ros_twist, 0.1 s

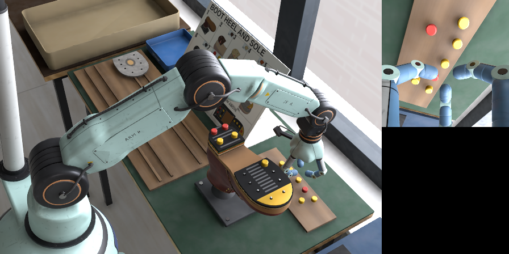R 593 -130 849, 0 0 -100, 100 -9 0, 25, tips 0 -21 132, 18 10 133, -18 10 132. Base. Camera -129 -738 1947, 35 60 -72, 86 -50 1

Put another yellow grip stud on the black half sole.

twist: {linear: {x: -0.003, y: -0.006, z: -0.120}, angular: {x: 0.00, y: 0.00, z: 0.00}}
gripper: {position: 0.025}
thumb: {thumb_x: 0.000, thumb_y: 0.000, thumb_z: 0.000}
index: {index_x: 0.000, index_y: 0.000, index_z: 0.000}
middle: {middle_x: 0.000, middle_y: 0.000, middle_z: 0.000}
cmd_vel: {linear: {x: 0.000, y: 0.000}, angular: {z: 0.00}}
